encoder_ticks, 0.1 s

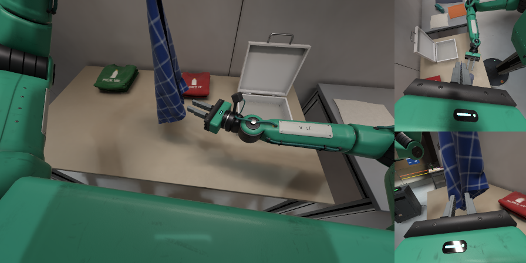R joints 69 38 -95 122 -34 -19 -78, 504 78 1075, 39 92 -4, 92 -39 1, 23. L joints 87 35 -36 90 -64 102 -43, 557 157 1400, -5 -73 -68, -94 27 -22, 2. Torso joints 691. Base. Head 8 55. Camera 127 11 1471, 56 8 -82, 14 -99 0
2839,2478,964,3435,1657,1829,1158,23,3041,2452,1640,3068,1324,3209,1559,2,691,0,0,2048,2138,2674

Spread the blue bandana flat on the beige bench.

2846,2460,958,3424,1668,1809,1154,23,3041,2452,1640,3068,1324,3208,1559,5,691,0,0,2048,2138,2673
